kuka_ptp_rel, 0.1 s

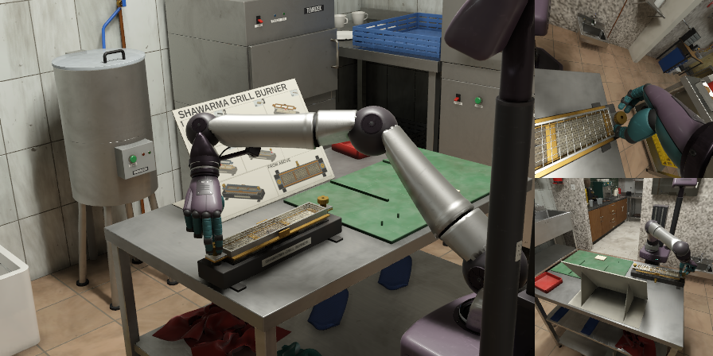R joints -8 53 47 49 1 96 -100, 502 326 91, 0 0 -100, -80 60 0, 31, tips 15 23 125, 24 69 125, 6 70 125, -10 40 64, -22 40 56. Torso joints 478. Base. Camera -659 1035 751, 75 -55 -36, -60 -80 -5

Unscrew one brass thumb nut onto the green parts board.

PTP_REL {A1 2.67, A2 -3.82, A3 -0.91, A4 6.38, A5 2.74, A6 -8.62, A7 6.74}
GRIP(31.3)
